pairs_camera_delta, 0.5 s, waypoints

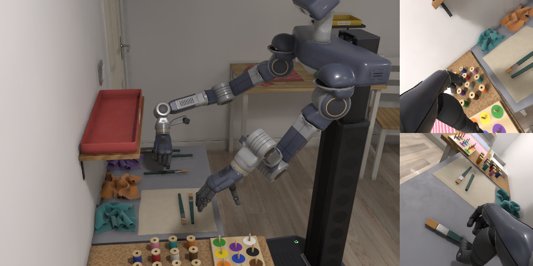R -135 141 1757, -1 90 44, 10 44 -89, 15, tips 17 25 107, 17 68 108, 6 43 74, -10 40 66, -21 39 59. L 58 214 1280, 0 90 45, 100 -4 8, 96, tips 15 12 123, 21 -106 124, 4 -106 125, -13 -107 122, -28 -104 102. Base. Camera 942, 0 -90 -44

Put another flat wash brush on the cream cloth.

R: position x=-2 y=+32 z=+21 rotation rx=+0.2 ry=-1.1 rz=-0.6 grip=-1 thumb thumb_x=+0 thumb_y=+0 thumb_z=+0 index index_x=+0 index_y=+0 index_z=+0 middle middle_x=+0 middle_y=+0 middle_z=+0 ring ring_x=+0 ring_y=+0 ring_z=-1 little little_x=+0 little_y=+0 little_z=+0 | L: position x=+0 y=+0 z=+0
